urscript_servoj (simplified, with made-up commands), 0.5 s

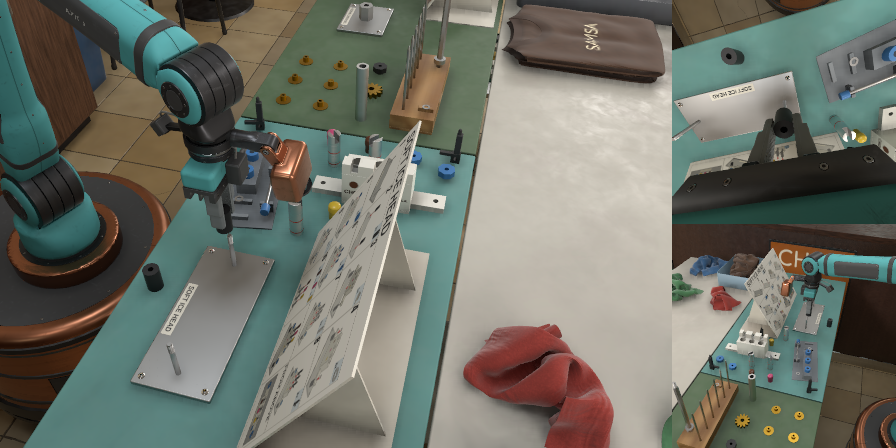R joints 17 3 101 0 77 -22, 652 -179 924, -1 0 -100, -9 100 0, 25. Camera 1051 -753 1572, -25 67 -70, 93 36 0
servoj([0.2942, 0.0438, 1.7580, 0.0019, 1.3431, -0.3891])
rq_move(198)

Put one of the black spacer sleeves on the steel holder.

servoj([0.2908, 0.0504, 1.7565, -0.0020, 1.3318, -0.3935])
rq_move(255)
